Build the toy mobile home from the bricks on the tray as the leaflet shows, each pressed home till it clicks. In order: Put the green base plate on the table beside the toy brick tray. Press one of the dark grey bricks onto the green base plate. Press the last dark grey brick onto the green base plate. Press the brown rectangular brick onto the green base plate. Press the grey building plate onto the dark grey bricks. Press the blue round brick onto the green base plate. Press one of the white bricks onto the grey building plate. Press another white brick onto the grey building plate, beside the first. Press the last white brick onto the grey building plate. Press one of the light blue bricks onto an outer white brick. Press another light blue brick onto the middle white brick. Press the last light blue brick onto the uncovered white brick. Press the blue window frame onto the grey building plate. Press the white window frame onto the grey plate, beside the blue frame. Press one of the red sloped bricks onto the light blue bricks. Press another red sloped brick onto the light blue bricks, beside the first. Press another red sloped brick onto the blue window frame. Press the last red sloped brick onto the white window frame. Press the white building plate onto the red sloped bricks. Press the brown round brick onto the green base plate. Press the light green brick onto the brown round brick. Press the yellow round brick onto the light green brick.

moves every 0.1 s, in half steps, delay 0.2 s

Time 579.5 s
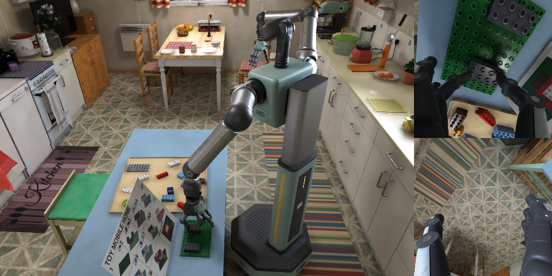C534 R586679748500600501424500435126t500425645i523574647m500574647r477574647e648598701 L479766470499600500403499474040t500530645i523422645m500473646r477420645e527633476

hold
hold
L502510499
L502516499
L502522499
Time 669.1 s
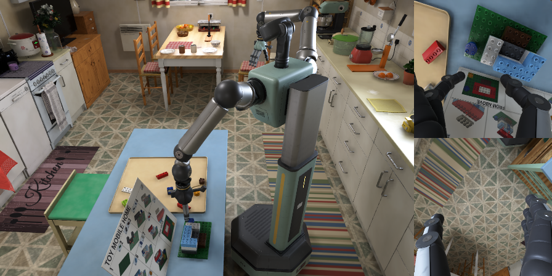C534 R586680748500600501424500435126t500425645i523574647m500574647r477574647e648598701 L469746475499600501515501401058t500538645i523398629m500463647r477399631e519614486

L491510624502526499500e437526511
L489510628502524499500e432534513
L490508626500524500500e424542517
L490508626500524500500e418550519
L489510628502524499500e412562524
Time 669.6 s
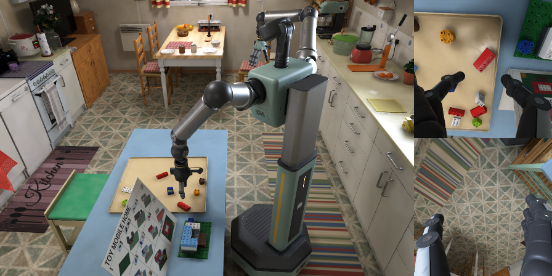C534 R586680748500600501424501435126t500425645i523574647m500574647r477574647e648598700 L465749514501600501489501401059t500539645i523398629m500463647r477399631e506618489

L489510628502526499500e410574528
L489510628500526500500
L490512623500522500500
L492518609500516500500
L493522587501508502500
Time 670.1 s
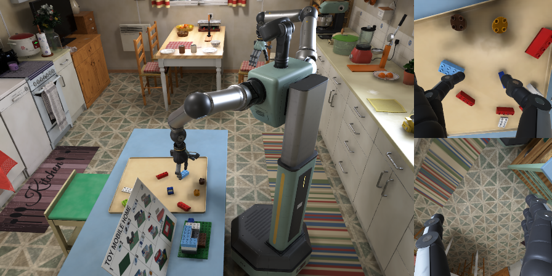C534 R586680748500600501424501435126t500425645i523574647m500574647r477574647e648598700 L461751549502600501466501406059t500539645i523398629m500463647r477399631e484635496

L498528555
L501532530
L502520509498500501500
L503506500
hold
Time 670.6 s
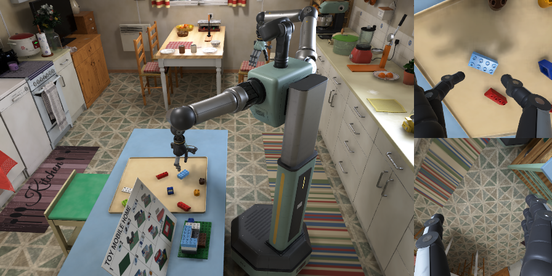C534 R586680748500600501424500435126t500425645i523574647m500574647r477574647e648598700 L459758566502600501461502408059t500539645i523398629m500463647r477399631e475648503

hold
L504516499
L504534499500500503500
L503538500
L501534502
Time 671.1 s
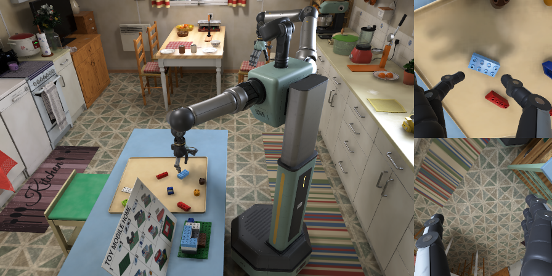C534 R586680748500600501424500435126t500425645i523574647m500574647r477574647e648598700 L459761566501600500461501408059t500539645i523398629m500463647r477399631e474650504

L504526499
L503518498
L502510499
hold
hold
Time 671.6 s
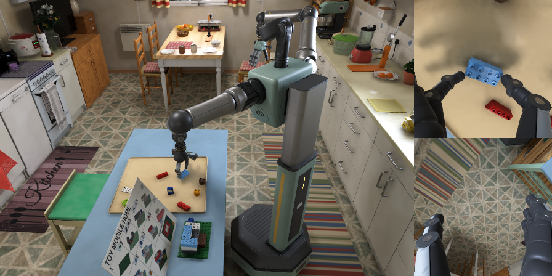C534 R586680748500600501424500435126t500425645i523574647m500574647r477574647e648598700 L459769566500600500461500408059t500539645i523398629m500463647r477399631e472654506

Lt500498500m500502500r500498498
Lt500495500m500505500
Lt500491500m500509500
Lt500489500m500511500
Lt500498500m500503500r500498498
Lt500494499i500503503m500510498r500500499
L504502499t500493498i500506505m500512497r500502501
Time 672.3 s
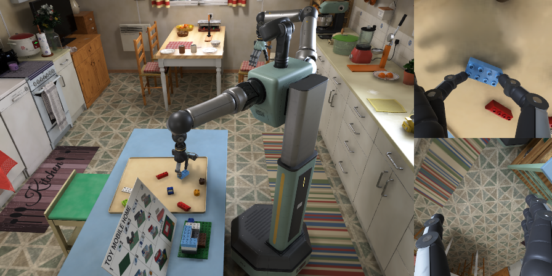C534 R586680748500600501424500435126t500425645i523574647m500574647r477574647e648598700 L459769566500600500461500408048t500533645i523398629m500468647r477400631e472654506

Lt500492498m500513497r500503502
Lt500493499i500506505m500512497r500502502
Lt500492499i500506505m500513497r500501501
Lt500491498i500507505m500514496
L503498498i500505504m500516496r500501501
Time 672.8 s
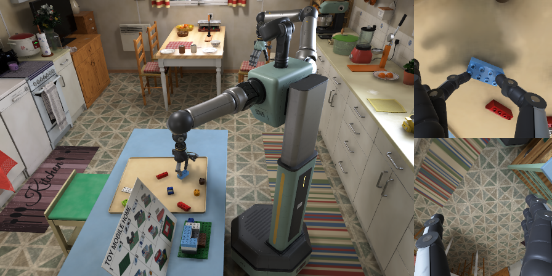C534 R586680748500600501424500435126t500425645i523574647m500574647r477574647e648598700 L459769566500600500461500408040t500530644i523403634m500472646r477407637e472654506

L503480495t500490497m500517495r500502502
L504460489i500504502r500503502
L509448463500506500500i500502501r500503502
L517446431500516500500t500490498r500502501
L521454404500526500500i500504502e555420459
